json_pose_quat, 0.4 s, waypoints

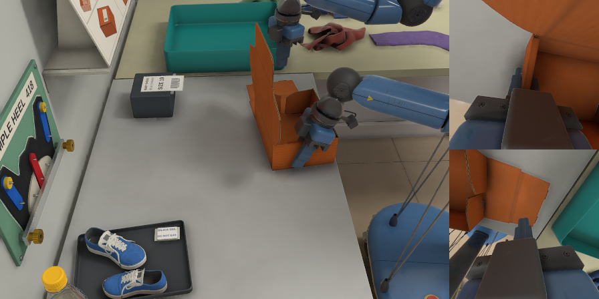R 568 -191 100, 8 2 -100, 65 -76 4, 0. L 528 134 23, 40 10 -91, 24 -97 0, 13. Base. Camera 599 1030 826, 9 -75 -65, -100 -9 -3
{"right": {"position": [0.568, -0.191, 0.100], "rotation": [0.004, 0.937, 0.348, 0.039], "gripper": 0.000}, "left": {"position": [0.528, 0.134, 0.023], "rotation": [0.027, -0.970, -0.117, -0.210], "gripper": 0.013}, "base": [0.000, 0.000, 0.000]}

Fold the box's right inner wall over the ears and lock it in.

{"right": {"position": [0.597, -0.233, 0.076], "rotation": [0.002, 0.978, 0.210, 0.008]}, "left": {"position": [0.529, 0.134, 0.015], "rotation": [0.026, -0.969, -0.118, -0.213], "gripper": 0.010}}
